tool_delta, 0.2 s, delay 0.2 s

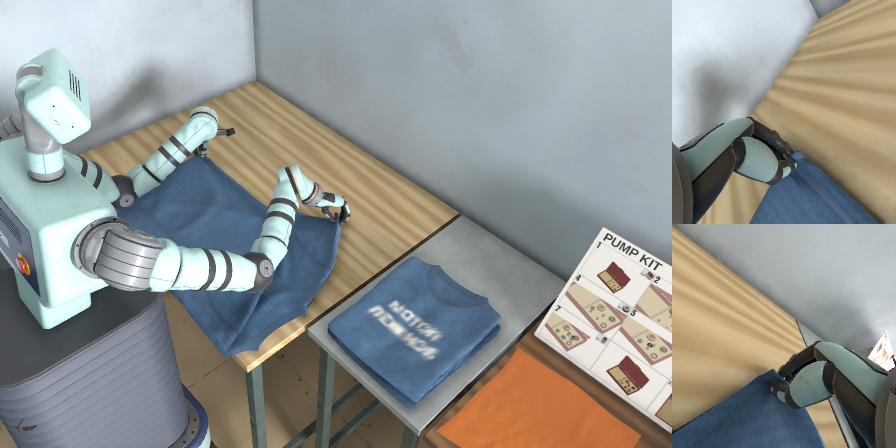R 55 1145 1206, 15 99 2, 98 -15 14, 1, tips 15 35 102, 17 50 105, 3 48 105. L -355 1143 1469, -1 100 -1, 50 0 -86, 0, tips 15 -36 102, 18 -48 105, 3 -46 104. Base. Camera 1174, 3 69 72, 100 -5 0

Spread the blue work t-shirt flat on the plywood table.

R511519501490502489499t501514494i500488495m500495498 L513478498500501508500t501487494i499512495m500504498 B500500500
